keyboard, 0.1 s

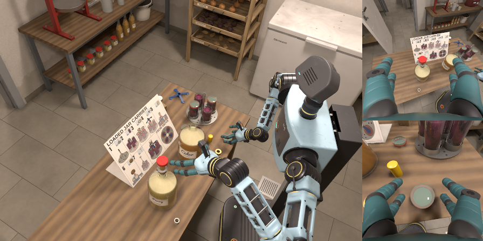R 330 1392 1098, -63 61 48, 61 0 79, 76, tips 19 -46 131, 19 46 131, -19 46 131, -19 -46 131. L 62 892 597, -54 57 61, 75 0 66, 112, tips 19 66 131, 19 -66 131, -19 -66 131, -19 66 131. Base. Camera 2198, 3 76 65, 100 -4 0

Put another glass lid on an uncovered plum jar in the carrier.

R> a1 f3 w1
